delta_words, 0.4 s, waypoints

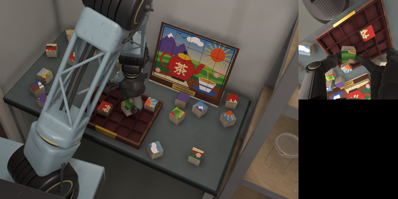R -9 1115 833, -2 100 4, -53 -4 85, 40, tips 0 -33 176, 30 114 166, 0 31 178, -30 113 166. Base. Camera 1242, 5 79 61, 100 -6 0

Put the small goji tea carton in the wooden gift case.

R right 42 down 12 near 37 ccw 30 close 15t500503500i500500500m500496499r500500500 B500500500
